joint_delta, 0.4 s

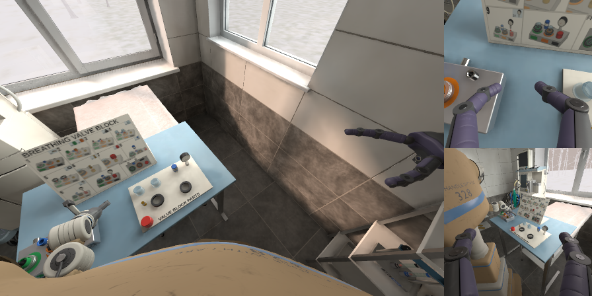R joints 21 78 -8 100 -70 66 132, 301 -305 469, -1 98 -19, 99 -2 -12, 126, tips 0 -74 146, 0 74 147. L joints -33 3 21 116 19 -52 111, 222 528 101, 40 52 -76, 79 -62 0, 51, tips 0 34 146, 0 -33 147. Torso joints 755. Base. Camera 87 3 729, 62 4 -78, 7 -100 0

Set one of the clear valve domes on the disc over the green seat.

R499500502501500500500500 L588505409434500523412501t500500500i500499500 B500500500
